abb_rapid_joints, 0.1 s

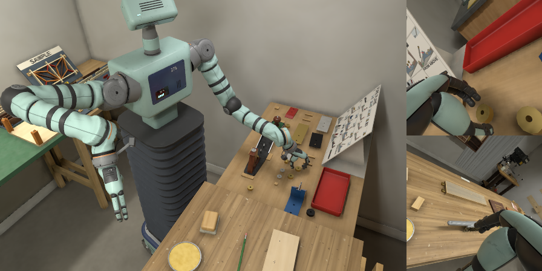R joints 30 114 -28 118 -121 73 -136, 397 -467 420, 0 0 -100, 87 -50 0, 81, tips 13 -10 103, 18 89 104, 3 90 105. L joints 23 12 -1 65 4 -75 75, 526 348 26, 0 0 -100, -71 -70 0, 38, tips 13 -14 104, 20 -65 105, 6 -65 105. Torso joints 432. Base. Camera 946 -677 1081, -55 54 -63, 72 69 -5
T_ROB_R: MoveAbsJ [29.9,113.8,-27.7,117.8,-121.4,73.0,-136.4], vmax, fine, tool0;
T_ROB_R: g_MoveTo 80.6;
T_ROB_R: Set_thumb [12.6,-10.3,103.3];
T_ROB_R: Set_index [17.8,89.0,104.3];
T_ROB_R: Set_middle [3.4,89.6,105.3];
T_ROB_L: MoveAbsJ [23.2,12.2,-0.5,64.8,4.5,-74.7,75.3], vmax, fine, tool0;
T_ROB_L: g_MoveTo 38.1;
T_ROB_L: Set_thumb [12.7,-14.1,104.3];
T_ROB_L: Set_index [20.1,-64.8,105.4];
T_ROB_L: Set_middle [5.6,-64.8,105.3];
Set_torso [431.7];
Set_base [0.0,0.0,0.0];

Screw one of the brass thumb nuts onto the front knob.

T_ROB_R: MoveAbsJ [29.9,113.9,-27.7,117.8,-121.4,73.0,-136.4], vmax, fine, tool0;
T_ROB_L: MoveAbsJ [23.5,12.3,-1.1,62.8,3.6,-72.6,75.7], vmax, fine, tool0;
T_ROB_L: g_MoveTo 38.3;
T_ROB_L: Set_thumb [12.9,-14.0,104.2];
T_ROB_L: Set_index [20.7,-64.5,105.3];
T_ROB_L: Set_middle [5.6,-64.1,105.2];
